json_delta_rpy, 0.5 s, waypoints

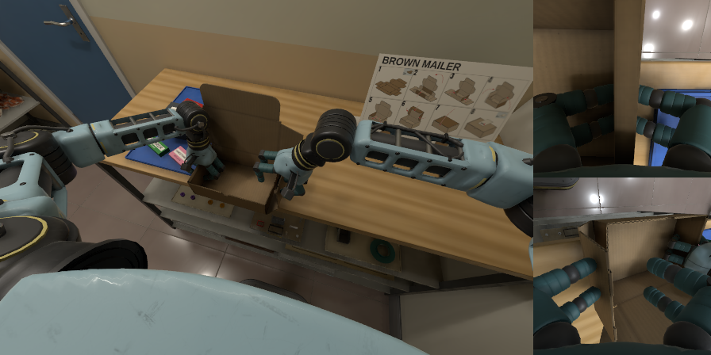R 382 83 983, 1 47 -88, 1 88 47, 48, tips 19 -32 116, 19 32 115, -19 32 116, -19 -33 116. L 408 318 858, -21 0 -98, 0 100 0, 5, tips 19 12 107, 19 -9 107, -19 -10 106, -19 11 107. Base. Head 17 57. Camera 114 18 1426, 52 16 -84, 29 -96 0

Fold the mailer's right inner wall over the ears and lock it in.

{"right": {"position": {"x": -1.0, "y": -111.1, "z": -10.9}, "rotation": {"roll": 6.4, "pitch": 0.0, "yaw": -0.1}, "grip": 0.42, "thumb": {"thumb_x": 0.0, "thumb_y": 0.3, "thumb_z": -0.5}, "index": {"index_x": 0.0, "index_y": 0.5, "index_z": 0.1}, "middle": {"middle_x": 0.0, "middle_y": 0.1, "middle_z": -0.6}, "ring": {"ring_x": 0.0, "ring_y": 0.0, "ring_z": 0.2}}, "left": {"position": {"x": -2.3, "y": 0.4, "z": -10.9}, "rotation": {"roll": -0.1, "pitch": 3.5, "yaw": -0.1}, "grip": 0.00, "thumb": {"thumb_x": 0.0, "thumb_y": -2.7, "thumb_z": -2.3}, "index": {"index_x": 0.0, "index_y": 4.8, "index_z": -3.9}, "middle": {"middle_x": 0.0, "middle_y": 5.8, "middle_z": -4.2}, "ring": {"ring_x": 0.0, "ring_y": -6.7, "ring_z": -4.4}}, "base": {"forward": 0.0, "left": -0.3, "turn_left": 0.0}, "head": {"pan": -0.9, "tilt": -0.2}}
